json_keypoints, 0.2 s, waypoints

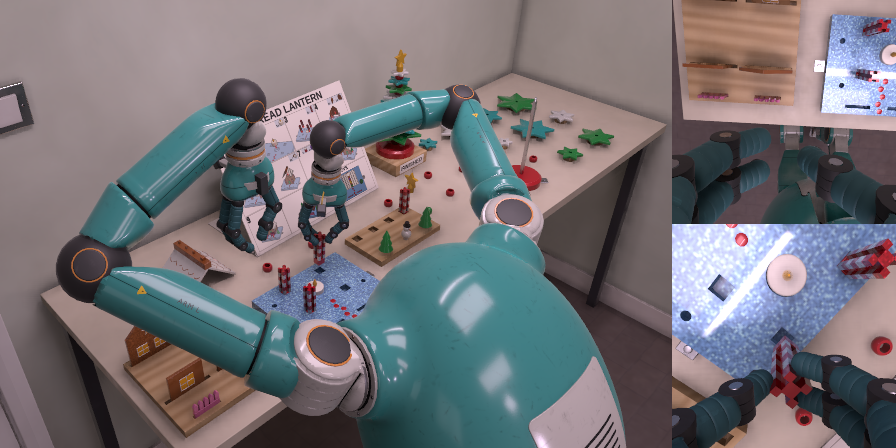R 458 -110 113, 6 4 -100, 71 70 7, 11, tips 0 -15 145, 12 13 147, -12 13 147. L 342 147 306, 0 0 -100, 0 -100 0, 17, tips 0 17 145, 12 -17 147, -12 -17 147. Base. Camera -364 642 937, 59 -57 -58, -69 -72 0
{"right": {"points": [451.5, -114.6, 232.7, 447.2, -121.1, 111.9, 469.6, -99.2, 114.0], "thumb": [0.0, -15.4, 145.5], "index": [11.5, 12.9, 146.5], "middle": [-11.5, 13.2, 146.5]}, "left": {"points": [342.1, 147.5, 425.6, 342.2, 129.0, 305.6, 342.1, 165.8, 305.6], "thumb": [0.0, 17.4, 145.3], "index": [11.5, -16.5, 146.7], "middle": [-11.5, -16.5, 146.7]}, "base": [0.0, 0.0, 0.000]}

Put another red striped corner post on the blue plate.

{"right": {"points": [451.8, -113.9, 222.7, 450.6, -115.7, 102.3, 464.8, -101.8, 103.6], "thumb": [0.0, -6.7, 142.1], "index": [11.5, 7.1, 144.5], "middle": [-11.5, 7.4, 144.4]}, "left": {"points": [341.9, 146.8, 425.8, 342.0, 127.9, 305.8, 341.9, 165.4, 305.7], "thumb": [0.0, 18.0, 145.5], "index": [11.5, -16.8, 146.3], "middle": [-11.5, -16.8, 146.3]}, "base": [0.0, 0.2, 0.000]}
